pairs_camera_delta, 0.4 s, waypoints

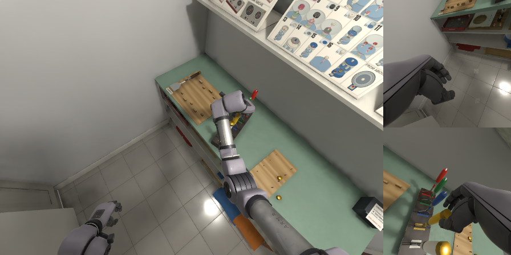R 247 -74 779, -1 45 90, 84 -48 25, 31, tips 15 23 124, 23 70 125, 5 70 125, -12 42 60, -27 39 54. L -339 399 672, 3 62 79, 7 78 -62, 26, tips 15 -26 124, 22 -68 126, 5 -68 126, -11 -40 66, -27 -38 59. Base. Camera 992, 0 -44 -90

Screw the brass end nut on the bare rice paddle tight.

R: position x=+1 y=-1 z=-1 rotation rx=+0.8 ry=-23.7 rz=-49.1 grip=+1 thumb thumb_x=+0 thumb_y=+0 thumb_z=+0 index index_x=+0 index_y=+0 index_z=+0 middle middle_x=+0 middle_y=+0 middle_z=+0 ring ring_x=+0 ring_y=-1 ring_z=+5 little little_x=+0 little_y=-1 little_z=+5 | L: position x=+0 y=+0 z=+0 rotation rx=+0.1 ry=+0.0 rz=+0.0 grip=+1 thumb thumb_x=+0 thumb_y=+0 thumb_z=+0 index index_x=+0 index_y=+0 index_z=+0 middle middle_x=+0 middle_y=+0 middle_z=+0 ring ring_x=+0 ring_y=+0 ring_z=+0 little little_x=+0 little_y=+0 little_z=-1 | base forward=+0 left=+0 turn_left=+0.0
